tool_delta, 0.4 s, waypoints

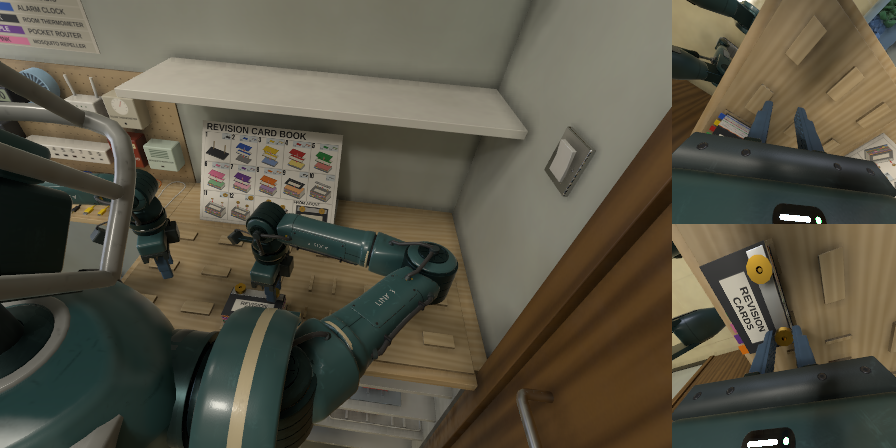R -105 620 474, 0 100 0, 20 0 98, 24. L -344 579 500, 0 100 0, -35 0 94, 32. Base. Camera 700, 4 65 76, 100 -6 0

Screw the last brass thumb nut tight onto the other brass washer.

R500499500501500605494 L500500500 B499499500
